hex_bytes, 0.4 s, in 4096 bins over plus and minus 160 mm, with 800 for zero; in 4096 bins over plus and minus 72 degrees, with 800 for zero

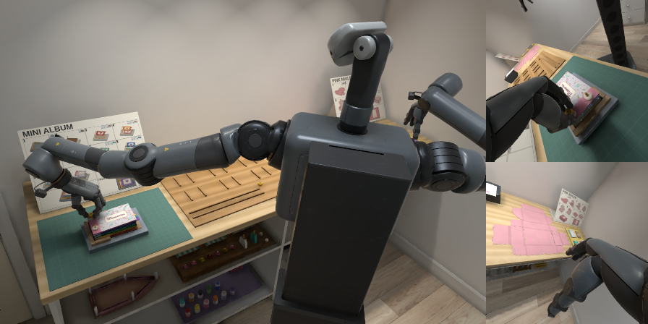R 653 508 1123, 0 100 0, 22 0 98, 96, tips 17 -13 122, 29 106 123, 6 107 125, -18 107 121. L -449 763 863, 0 100 1, -95 0 -31, 10, tips 17 -34 123, 25 -61 124, 6 -61 123, -14 -43 57. Base. Camera 847, 4 52 85, 100 -7 0

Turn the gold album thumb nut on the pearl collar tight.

800800800800800800000800800800800800800800800800800800800800800800800800800D9D8098FA84F80178181C80079481A800800800800800800
